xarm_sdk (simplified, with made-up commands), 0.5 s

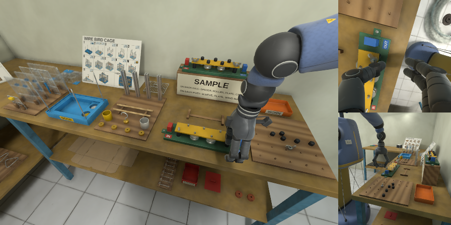R 527 -67 66, 0 0 -100, -97 -26 0, 47, tips 0 -34 176, 15 36 178, -15 35 178. Camera 134 25 545, 70 27 -67, 36 -93 0
arm.set_servo_cartesian([527.4, -67.2, 66.1, 179.8, 0.2, -74.9])
arm.set_gripper_position(265)
arm.move_thumb(0.0, -34.5, 176.2)
arm.move_index(15.2, 36.0, 178.3)
arm.move_middle(-15.2, 34.9, 178.1)

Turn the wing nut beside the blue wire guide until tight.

arm.set_servo_cartesian([561.1, -55.4, 65.6, 179.7, 0.3, -74.7])
arm.set_gripper_position(278)
arm.move_thumb(0.0, -36.3, 176.6)
arm.move_index(15.2, 35.8, 178.3)
arm.move_middle(-15.2, 35.3, 178.2)
